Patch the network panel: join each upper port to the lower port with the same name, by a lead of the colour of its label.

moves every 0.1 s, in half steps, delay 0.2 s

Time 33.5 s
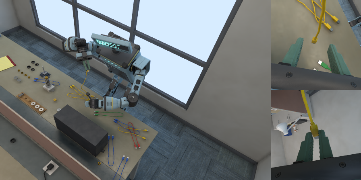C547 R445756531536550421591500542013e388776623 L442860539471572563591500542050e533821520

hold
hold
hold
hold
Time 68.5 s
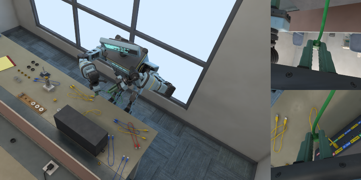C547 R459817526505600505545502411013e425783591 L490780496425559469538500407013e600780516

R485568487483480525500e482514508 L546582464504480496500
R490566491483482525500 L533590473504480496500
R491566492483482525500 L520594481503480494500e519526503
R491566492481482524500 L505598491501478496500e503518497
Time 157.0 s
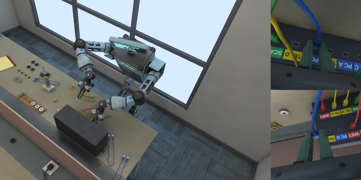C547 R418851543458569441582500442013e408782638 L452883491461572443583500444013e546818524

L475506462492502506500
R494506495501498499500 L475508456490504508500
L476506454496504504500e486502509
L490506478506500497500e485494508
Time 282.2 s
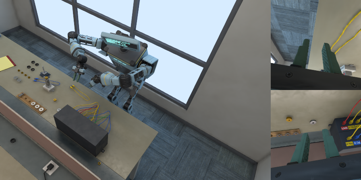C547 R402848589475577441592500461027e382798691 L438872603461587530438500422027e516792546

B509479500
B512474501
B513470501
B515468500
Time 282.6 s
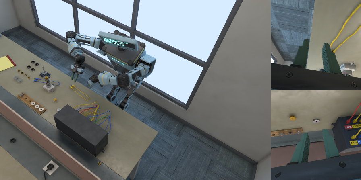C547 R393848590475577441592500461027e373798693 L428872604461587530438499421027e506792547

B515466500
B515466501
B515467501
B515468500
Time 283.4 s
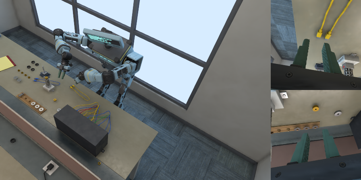C547 R364848596476577441592500462027e343798698 L399873609461587530438500421027e477792553

B504492501
hold
hold
L510526501
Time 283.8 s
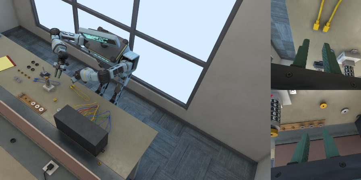C547 R358848596476577441592499462027e338798698 L393873610461587530438500421027e472792554

L511550502501502501500
L507538501
hold
hold
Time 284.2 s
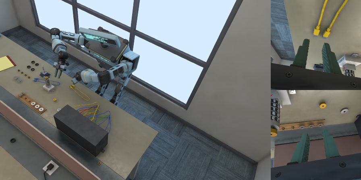C547 R358848596476577441592500462027e338798698 L395879611461587531438500422027e472797553

hold
hold
hold
L499500499
L497500500
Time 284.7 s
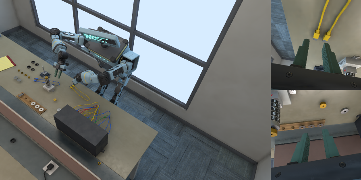C547 R358848596476577441592500462027e338798698 L395879610461587531438500422027e472797553

hold
hold
hold
L485518511511498512495
L470538521520498523500
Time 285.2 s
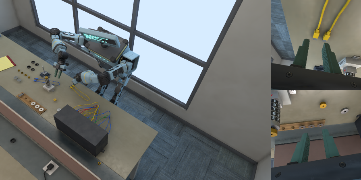C547 R358848596476577441592500462027e338798698 L395879610461587531438500422027e472797553

L469548523523498529500
L474546520521496527500e514584494
L486540512514498518500e513564498
L497532503e507538501
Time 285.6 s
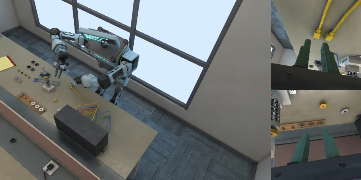C547 R358848596476577441592500462027e338798698 L389888614447574541439500421022e474813552

L500518500e501516501
hold
hold
L500502500500500500478
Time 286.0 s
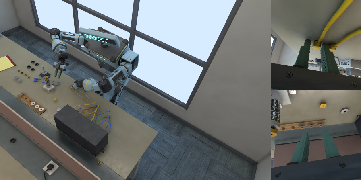C547 R358848596476577441592500462027e338798698 L388893615443569544439500421022e474818552

hold
hold
hold
R499500501501502499523 L500498503
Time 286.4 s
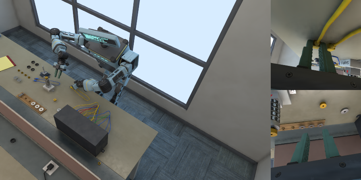C547 R358848596476577441592500462027e338798698 L388893615442569544439499420013e475818552

R488498508508506497500 L501482501
R475498513514512494500 L500458500
R464496516518518492500 L499434499
R456494519521522489500 L499418499
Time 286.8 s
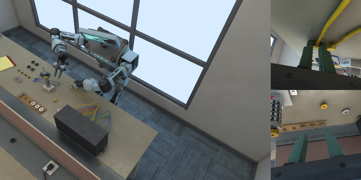C547 R356848597475580445591500459049e338797698 L388890615443569544439500420013e475814551

R450492522522522488500 L499404499e504418496
R453490519522522488500 L500398500e507416498
R469486502522524485500 L500394500e511424499
R491484483522524485500e501472442 L500396500e518432498
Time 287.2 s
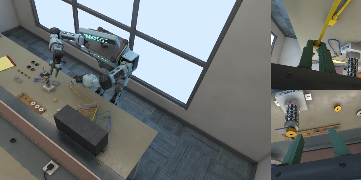C547 R347846602475589462583499445050e339794697 L388871615442569544439500420013e476798550

R514486472522524485500 L499394499501496501500
R532490467520524483500 L500394497503492503500
R542498468519524482500 L499398499503490503500e524442503
R545496468517522481500 L497394497503488503500e525434509
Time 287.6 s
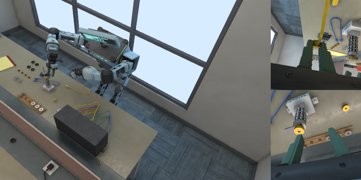C547 R347843598482597481572500431050e339789682 L388847615441569543441500419013e481784549

R545496468516522479500 L497394500502488504500
R545496468516524479500 L497394497503488506500
R548496468514524478500 L496394496503486506500
R548496468514522478500 L497394494503486506500e523448516
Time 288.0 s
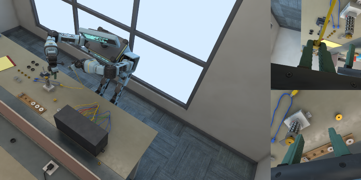C547 R357842591496600496559500419050e343787666 L388824615436566539448500414013e486771551

R547496469512522478500 L498394493503488506500e525450517
R546496466510524477500 L499394489502488504500e525458514
R548496465511524475500 L499396483502486504500e525464511
R549496466510522477500 L499396475503486506500e520480505
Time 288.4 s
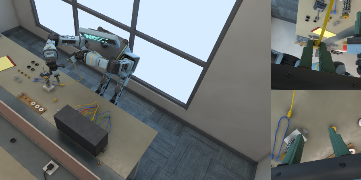C547 R368841584513599506543500410050e346789655 L387800613429562533457500410013e492761554

R551498468509522475500 L501400463503488506500e517494496
R552498466507524474500 L503402455502488507500
R552498466504524474500 L503406449500486506500
R552502469504524474500e509516481 L506410443500486506500e512500495
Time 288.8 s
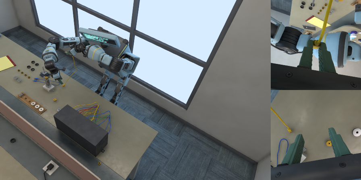C547 R379840576533594510527500404050e350792647 L388777607424559527467500406013e497757555

R554500470503524473500 L508416434503488506500e512504492
R555504475502522474500 L507424423503488506500
R553508480502522474500 L509428419500486506500
R549510488500522476500 L510434417500486506500
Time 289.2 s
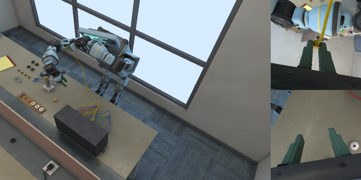C547 R391840569553585505509500400050e352796643 L390758593419556520476501403013e500757554

R541508491499520477500 L507442420500486506500
R529506494498516482500 L509448424500488506500
R515504498499508489500 L507458436500490506500
L506468452499490504500
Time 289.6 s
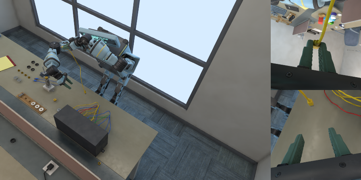C547 R401842567567574496494500400050e350802645 L392744576416552512486501401013e502756554

L503482473e506490505
R500500500
hold
hold
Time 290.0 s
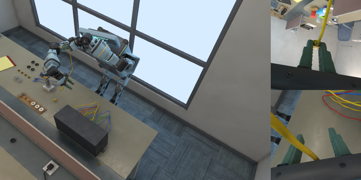C547 R402842566569572494492500400050e350803646 L393738567414550508491500400013e503754554

hold
hold
hold
B500501500
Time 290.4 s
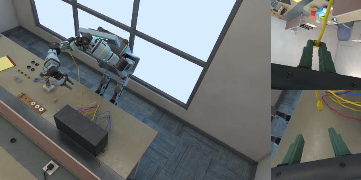C547 R402842566569572495492500400050e350803646 L393738567414550508491500400013e503754554

B500504500
B500509500
B500514500
B500517500
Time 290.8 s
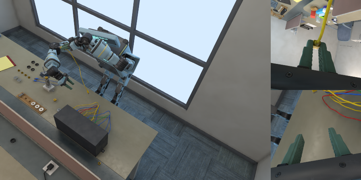C547 R402842566569572494492500400050e351803644 L393738566414550508491500400013e505754553

B500520500
B500523500
B500527500
B500530500
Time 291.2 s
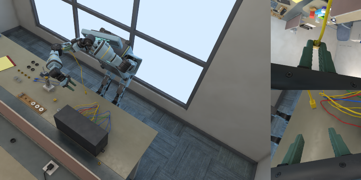C547 R410842560569572494492500400050e359803640 L401738561414550508491500400013e512754548

B500532500
B499533500
B499535500
B500536501
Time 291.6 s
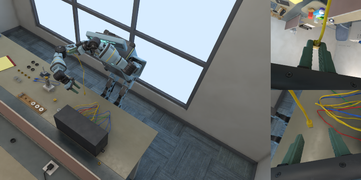C547 R420842553569572495492500400050e370803632 L411738554414550508491500400013e523754540

B500537501
B500538500
B500538500
B500537500
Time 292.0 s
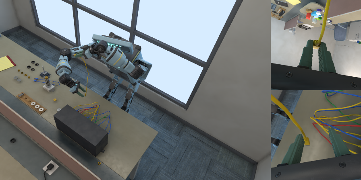C547 R434842544569572495492500400050e384803622 L425738545414550508491500400013e537754531

B499536500
B499535500
B500533500
B500531500
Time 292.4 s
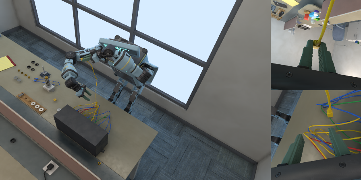C547 R448842535569572495492500400050e397803613 L439738536414550508491500400013e551754522

B500529500
B500526500
B500523500
B499520500
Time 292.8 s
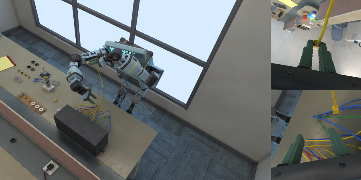C547 R459842527569572495492500400050e408803606 L450738528414550508491500400013e561754515

B499517500
B500513500
B500509500
B500505500
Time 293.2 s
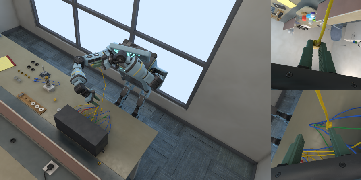C547 R466842523569572495492500400050e414803602 L457738523414550508491500400013e568754511

hold
hold
hold
hold
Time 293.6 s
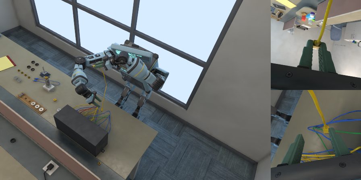C547 R467842522569572495492500400050e415803601 L459738522414550508491500400013e569754510

hold
hold
hold
hold
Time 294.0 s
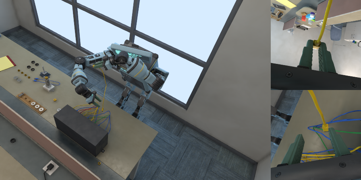C547 R467842522569572495492500400050e415803601 L458738522414550508491500400013e569754510

hold
hold
hold
hold
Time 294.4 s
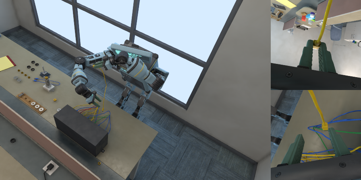C547 R467842522569572495492500400050e415803601 L458738522414550508491500400013e569754510

hold
hold
hold
hold
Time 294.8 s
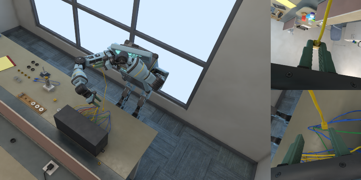C547 R467842522569572495492500400050e415803601 L458738522414550508491500400013e569754510

hold
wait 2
R515516487499508501500
R530532473497518503500
R537540474496520502500
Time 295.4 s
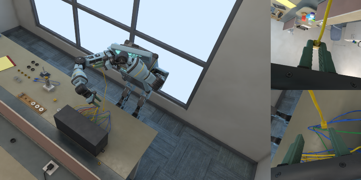C547 R469843521569572493489500401050e416803601 L458738522414550508491500400013e569754510

R536538481496518502500
R522524490499512501500
hold
hold
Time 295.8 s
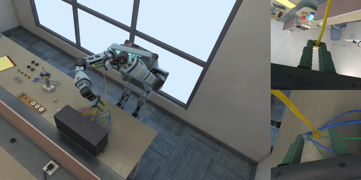C547 R476851516566573483477498403050e416806600 L458738522414550508491500400013e569754510

R497500500499500501460
R497500500499500501460
R500500500500500500460
R500500500500500500470
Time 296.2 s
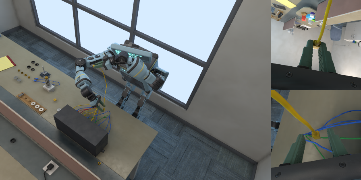C547 R475851516565574482476498403030e416806600 L458738522414550508491500400013e569754510

hold
hold
R500498500 L503502497
R500484500502494507500 L516514488500494497500
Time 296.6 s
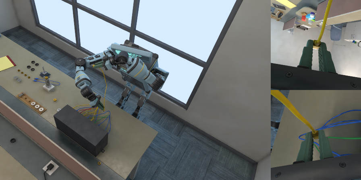C547 R475851516565574482476498403013e416806600 L458738522414550508491500400013e569754510

R499470499504486517500 L533530473500488497500e536516478
R499456499504482525500 L549542461500484497500e548528468
R499448499504480528500 L559550453501482496500
R497440497504478528500e535434467 L564556450500480494500
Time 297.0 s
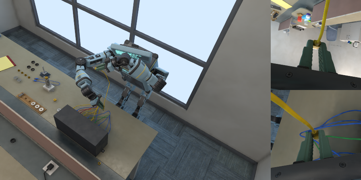C547 R475845516558581489485497401013e419799596 L465744517414551501499500400013e576758505

R496436499503478530500e539430468 L568562448500480494500
R497434497502478531500 L571562445503480494500
R498434493502476531500 L571562445503480494500
R498434490499476531500 L569562444501480493500
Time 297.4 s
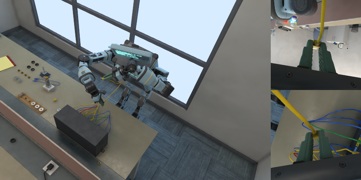C547 R474831516539592499502498400013e427785590 L480757505417554488515500401013e592764500

R502436489496478531500 L569562444500480494500e571526496
R509444478494478530500 L571560445500480494500
R515462468494476530500 L571560448503480494500
R515504468493476529500 L571564445503478494500
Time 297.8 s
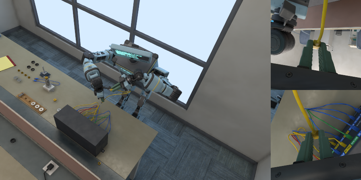C547 R475818513517599502521498402013e438774584 L495771493422557475530499405013e608771499

R511544473490476529500 L569562444501478496500
R505564480490476529500e521504486 L564568450503480494500
R502566486489476527500 L559574456503480494500e553536510
R501566487487478526500 L549584461501480496500e544532510
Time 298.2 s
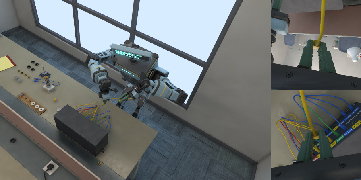C547 R478824507494600496539499408013e447773578 L510785481429561465545500411013e621780499

R499566489487478526500 L538592467503480497500
R498568490484476526500 L524600476504478496500
R495566488483476525500 L512602487503478494500
R492564485483476525500 L500602497503480494500
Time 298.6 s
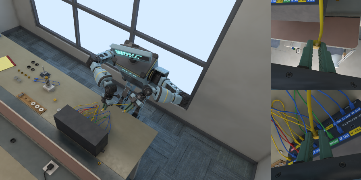C547 R478839504475595483554499416013e448775577 L519806474437564455559500419013e629788501

R492560479481476524500e508512491 L492602503504480496500e477520484
R486554468480476522500e509514490 L486604506503480497500e466518480
R475544456480476522500e507518490 L485602508503480497500e458524481
R469536451480478519500e504522490 L485596508504480496500e454528477
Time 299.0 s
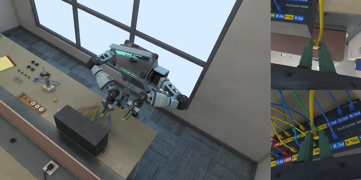C547 R475853499463586465569500427013e450778574 L518828474447566447571500429013e624793497

R471536452480478517500e500524492 L486588506503480497500e452528478
R480546466481480515500e498528493 L489572503504482498500
R489558482484484512500e502536489 L492554503504486498500
R494564495490490508500e495546490 L497530503501492499500
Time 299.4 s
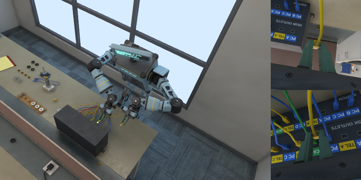C547 R469862489459574446580500439013e450784572 L515848475457569442580500440013e614799493

R493564502e484560497
R488560508e480558501
R484556512e480552504
R482544514e475546510 L500502500
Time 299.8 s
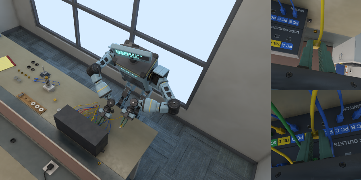C547 R467875489459570441582500443013e448795571 L514851475459569441582500443013e611800492

R485526511e476534511
R492514506e489514506
hold
hold
